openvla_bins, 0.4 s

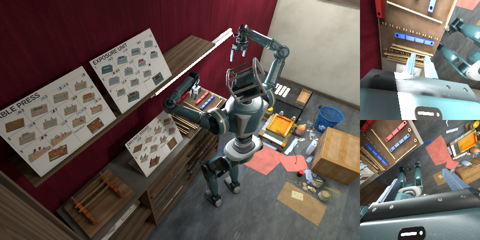R 431 -468 1674, 1 67 74, 84 -41 36, 110. L 102 -174 1754, 0 67 74, 81 43 -39, 23. Base. Camera 1430, -1 -67 -74

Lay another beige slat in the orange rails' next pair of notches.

128 128 128 128 128 128 255 134 126 130 128 128 128 53 128 128 128
